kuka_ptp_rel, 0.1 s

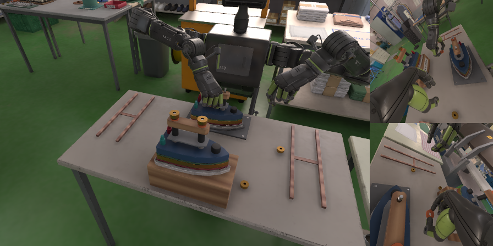R joints 125 31 -110 107 108 -48 17, 444 -15 140, -1 -3 -100, 56 83 -3, 10, tips 18 28 107, 18 61 108, 6 45 65, -10 42 57, -22 41 52. L joints 105 57 -71 93 118 -86 -20, 446 217 222, -4 -2 -100, -40 92 0, 29, tips 15 -25 124, 23 -68 125, 6 -69 126, -10 -40 66, -21 -39 59. Torso joints 235. Base. Camera 1165 142 667, -72 -26 -64, -34 94 0

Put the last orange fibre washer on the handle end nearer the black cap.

R: PTP_REL {A1 0.84, A2 -0.37, A3 2.64, A4 0.14, A5 2.57, A6 -2.21, A7 -1.52}
R: GRIP(5.9)
L: GRIP(28.7)
